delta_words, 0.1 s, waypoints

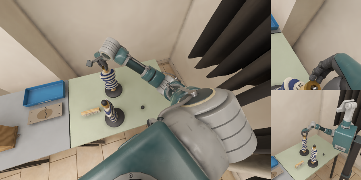R -192 531 429, -1 100 0, -69 -1 72, 27, tips 16 22 125, 24 63 125, 6 66 126, -10 43 56, -22 42 51. Base. Head -34 63. Camera 852, 0 89 45, 100 0 0

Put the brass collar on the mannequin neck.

R down 1 tipaway 0 open 6t499497500i500502500m500504500r500500500l500500500 B500499500 E504499
